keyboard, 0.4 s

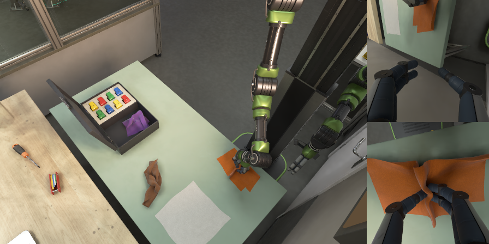R 335 1217 518, 1 100 0, 61 -1 -79, 1, tips 0 -9 144, 12 9 146, -12 9 145. L 574 1107 468, -49 74 -45, 55 67 50, 40, tips 0 29 145, 12 -28 147, -12 -28 147. Base. Camera 2084, 2 83 55, 100 -3 0

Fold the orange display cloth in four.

R> r16 s1 k1 l1 x1
